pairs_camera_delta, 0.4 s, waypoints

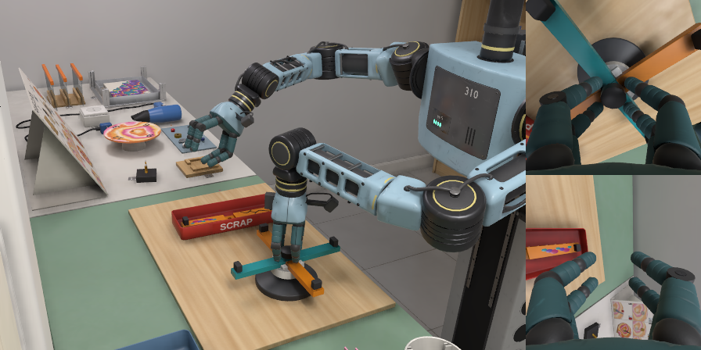R -142 -51 1251, -62 77 -15, -60 -59 -54, 40, tips 19 -28 131, 19 28 131, -19 28 131, -19 -28 131. L 50 150 1097, -2 90 43, -17 42 -89, 25, tips 18 21 131, 19 -21 131, -19 -21 131, -19 21 131. Base. Camera 697, 2 -90 -43

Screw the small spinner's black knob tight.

R: position x=+0 y=+0 z=+0 grip=+1 thumb thumb_x=+0 thumb_y=+0 thumb_z=+0 index index_x=+0 index_y=+0 index_z=+0 middle middle_x=+0 middle_y=+1 middle_z=+0 ring ring_x=+0 ring_y=+0 ring_z=+0 | L: position x=+0 y=+0 z=+0 rotation rx=+0.7 ry=-31.6 rz=-15.3 index index_x=+0 index_y=+0 index_z=+0 middle middle_x=+0 middle_y=+0 middle_z=+0 ring ring_x=+0 ring_y=+0 ring_z=+0 | base forward=+0 left=+0 turn_left=+0.0
